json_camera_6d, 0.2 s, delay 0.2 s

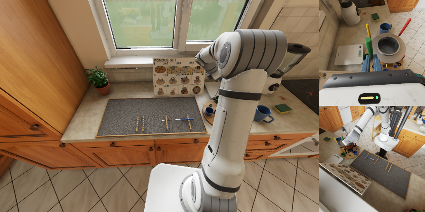R 389 -156 715, 72 43 54, 5 75 -66, 10. Base. Camera 687, 0 -66 -75
{"arm": {"position": [0.389, -0.156, 0.715], "rotation": [0.688, -0.504, -0.522, 0.050, 0.751, -0.658], "gripper": 0.010}, "base": [0.000, 0.000, 0.000]}

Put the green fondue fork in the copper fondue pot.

{"arm": {"position": [0.389, -0.141, 0.731], "rotation": [0.688, -0.503, -0.523, 0.050, 0.751, -0.658], "gripper": 0.007}, "base": [0.000, 0.000, 0.000]}
